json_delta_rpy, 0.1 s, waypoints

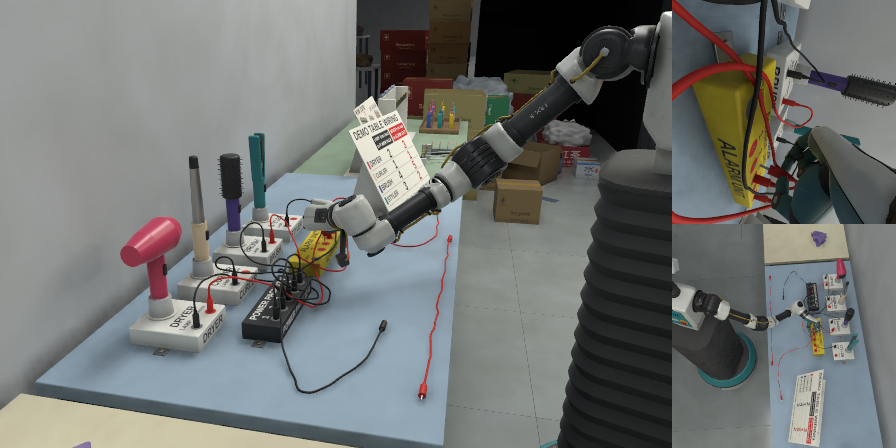R 179 -759 877, -83 -33 -46, 35 -94 3, 1, tips 18 34 107, 19 55 109, 6 45 62, -10 43 56, -22 42 51. Base. Camera 1298 6 1379, -79 -51 -34, -55 84 0

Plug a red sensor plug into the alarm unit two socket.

{"arm": {"position": {"x": 0.0, "y": 0.0, "z": -2.0}, "grip": 0.00, "thumb": {"thumb_x": 1.0, "thumb_y": 8.3, "thumb_z": -3.3}, "index": {"index_x": 1.4, "index_y": -8.1, "index_z": -4.4}, "middle": {"middle_x": 0.0, "middle_y": -0.8, "middle_z": 1.1}, "ring": {"ring_x": -0.2, "ring_y": 0.3, "ring_z": -0.1}, "little": {"little_x": 0.4, "little_y": 0.0, "little_z": -0.1}}, "base": {"forward": -0.3, "left": -0.1, "turn_left": 0.0}}
